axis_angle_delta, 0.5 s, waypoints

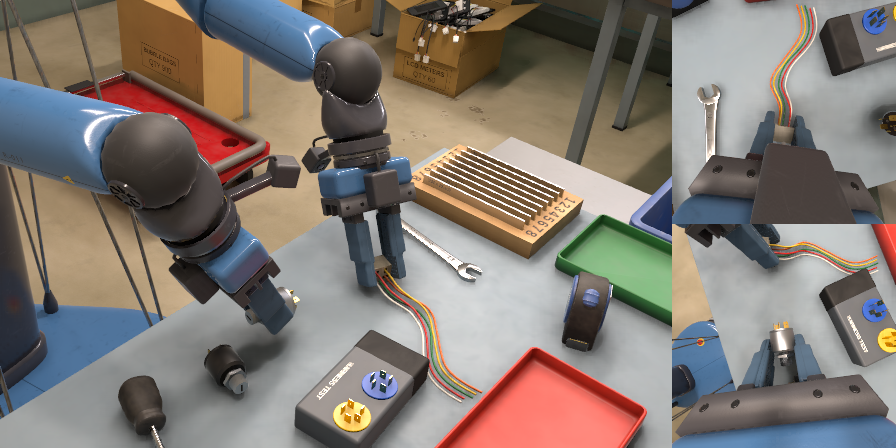R 533 -122 826, 23 41 -88, 93 -35 8, 31. L 591 28 800, 42 -27 -87, -54 -84 0, 27. Camera 854 -620 1353, -37 73 -58, 87 49 7

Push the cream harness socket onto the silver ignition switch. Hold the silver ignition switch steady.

right position: -1.1 0.3 1.5; rotation: -0.69 -0.72 0.00 20.2; gripper: 0.0
left position: 0.0 0.0 0.0; gripper: 0.0
